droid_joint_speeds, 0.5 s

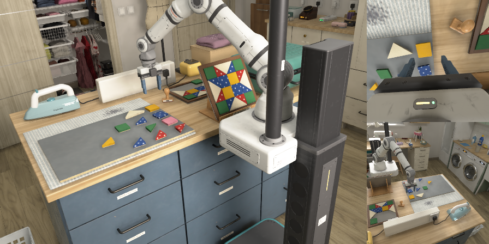R joints -23 42 86 0 53 24, 625 233 112, 0 -1 -100, -2 -100 1, 69. Torso joints 593. Base. Camera -754 918 683, 76 -47 -45, -55 -83 -8

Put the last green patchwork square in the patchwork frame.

[-0.44, 0.13, -0.10, 0.00, -0.05, 0.46, 0.37, 0.000, 0.000, 0.000, 0.000]
